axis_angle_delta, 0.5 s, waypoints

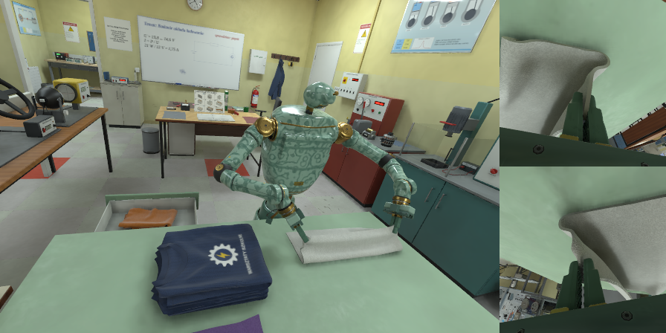R 553 -171 868, 45 53 -72, -90 28 -35, 5. L 554 286 861, 43 -38 -82, 90 18 39, 3. Base. Camera 1132 -633 1459, -86 29 -41, 26 96 13

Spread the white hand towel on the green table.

right position: 5.6 0.0 2.9; rotation: -0.09 -0.83 -0.55 1.3; gripper: 0.7
left position: 5.7 0.0 3.0; rotation: 0.05 -0.90 0.44 1.6; gripper: 0.5
base: 0.0 0.0 0.0
